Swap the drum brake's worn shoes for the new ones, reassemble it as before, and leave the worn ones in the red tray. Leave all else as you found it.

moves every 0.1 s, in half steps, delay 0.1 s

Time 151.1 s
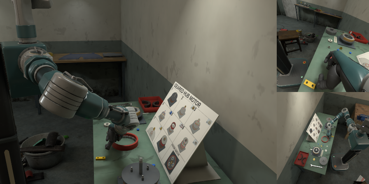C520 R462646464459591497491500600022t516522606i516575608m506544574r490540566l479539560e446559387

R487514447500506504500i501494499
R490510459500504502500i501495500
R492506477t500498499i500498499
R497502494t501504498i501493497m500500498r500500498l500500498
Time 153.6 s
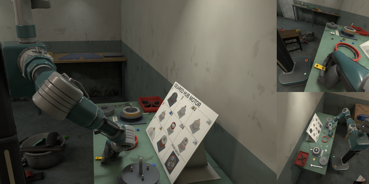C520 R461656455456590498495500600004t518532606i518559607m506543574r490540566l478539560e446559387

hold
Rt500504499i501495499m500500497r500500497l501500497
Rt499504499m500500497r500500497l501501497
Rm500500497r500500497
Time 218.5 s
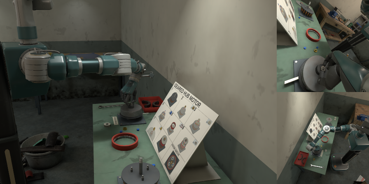C520 R485632554500600500448500415006t517531605i518561606m507543573r490540565l479539559e476563503

R498500500500538498500t501511496i502491496m500500497r500500497l501500497e503506492
R498502500500566500500m500500497r500500497l501500497
R500502500500594500500t502512495i501490495m500500497e518514458
R500504498502610500500i501489495m500500497r500500497l500500498
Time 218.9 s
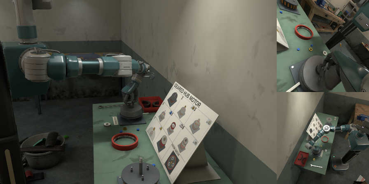C520 R485632555500600500415500447005t517532606i519560607m507543569r490540561l479539555e478565498

R500504498502614500500m500500497r500501497l500500498e537512411
R500504498500614500500m500500497l500501498
R500504496500614500500e531498392
R500504496500614500500m500501498r500501498l500501499
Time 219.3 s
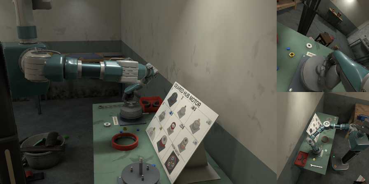C520 R486632555500600500404500528005t517532606i518560607m507544565r490541558l479540553e485566477

R500504496500614498500e516482395
R501504494502606498500
R499504494502592500500m500501499r499501499l500501499e504464434
R499502494502584500500
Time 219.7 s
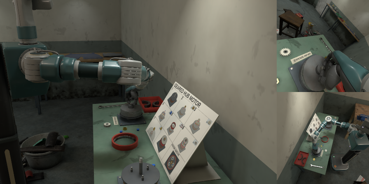C520 R487632555500600500451501587005t518533606i518561607m507545564r490542557l478541552e487559458

R496502496502568500500e498434480
R496502496502552500500
R496502496500544500500
R496502496500542500500
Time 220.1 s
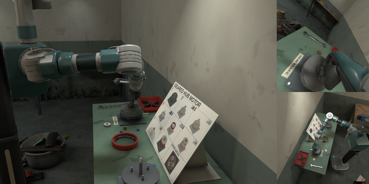C520 R487632554500600500492500600005t518533606i518561607m507545563r490542556l478541551e487546458

R494502495498540500500e494464516
R495504493498542500500e501506492
R495504493500552500500
R495502493500560500500
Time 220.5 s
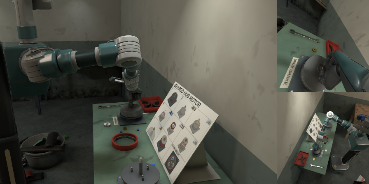C520 R487632554500600500526500597005t518533606i518561607m507545563r490542556l478541551e486544458

R494502495500564498500
R494502495500580498500
R494502495500598500500e501536550
R494502495500610500500
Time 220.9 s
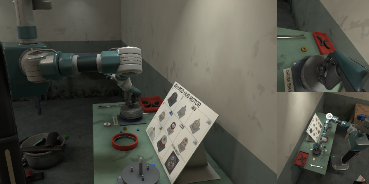C520 R487632554500600500575500566005t518533606i518561608m507545563r490542556l478541551e487552462

R494502495498614500500e493524588
R494502495498604498500
R492502497498588498500t500510495i502487493r500501499
R494502499500572500500e486524557
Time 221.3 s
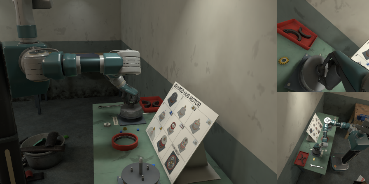C520 R486632553500600500600500496005t517533606i518561608m507545563r490542556l478541551e485558478

R494502499500562500500
R496502500498542500500
hold
R498502502
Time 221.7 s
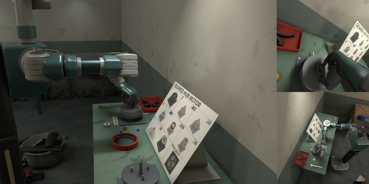C520 R486632553500600500594500466005t516533606i518560608m507545563r490543556l478541551e484560485

hold
Rt503510495i503489494
Rt501505498i501495497
Rt500499500i499500500
Ri499501500
Rt500498500i500502500
Rt500497500i499503500
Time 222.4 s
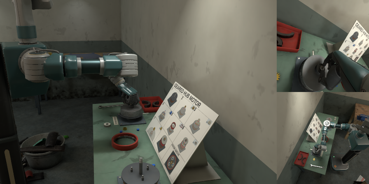C520 R486633553500600500594500466007t516532606i518561608m507545563r490543556l478541551e484561485

Rt500496501i499504500
Rt501495500i500504500m500499505r500498504l500500503
Rt501498500m500500506r500499504l500499503
Rm500500506r500498507l501498506
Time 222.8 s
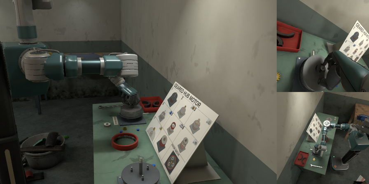C520 R486633553500600500594500466014t516527606i518566608m507545566r490542558l478541553e484560485

Rt501500500i500502500m499500505
R498488502t501499500m499499504r500500503l500500503
R498470500m500499504r500500502l500500502
R492454497t500497500i499503500r500500502
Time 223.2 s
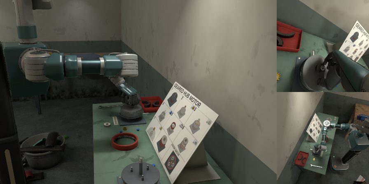C520 R486631553500600500594500466015t517526606i518568608m506544572r490541563l478540558e484559485

R486444495t500499500i500501500
R479444490t499496500i499504500r500500501l501500501e501458494
R471446485t500499500i500501500r500500501e498444496
R466448483t499494500i499505500e494432497
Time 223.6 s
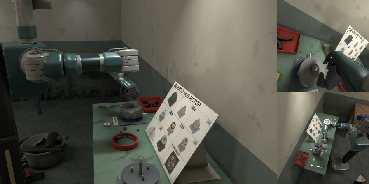C520 R483619551500600500594500467020t517523606i517571608m506544574r490541565l479539559e484550483

R464450482t500499500i500501500e490428499
R467456485t499495500i499505499e490440497
R475464488e490452497
R485478492e492468499
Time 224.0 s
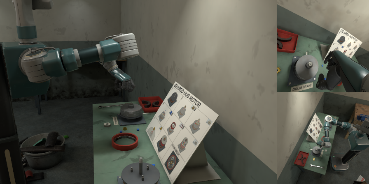C520 R476609548500600500594500467026t516519606i516575607m506544574r490541566l479539560e482537483

R492492497t500499500i500501500e496486500
hold
hold
hold
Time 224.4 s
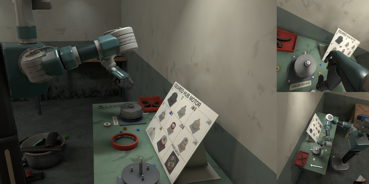C520 R475608547500600500594500466028t516517607i516577607m506544574r490541566l479539560e481535483

hold
hold
hold
hold
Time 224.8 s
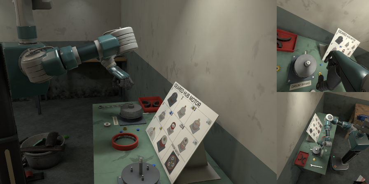C520 R475608547500600500594500466028t516517607i516577607m506544574r490541566l479539560e481535483

hold
hold
hold
hold
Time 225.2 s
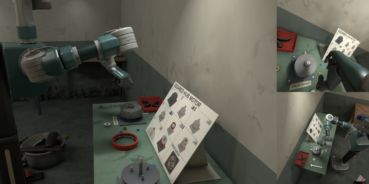C520 R475608547500600500594500466028t516517607i516577607m506544574r490541566l479539560e481535483

done
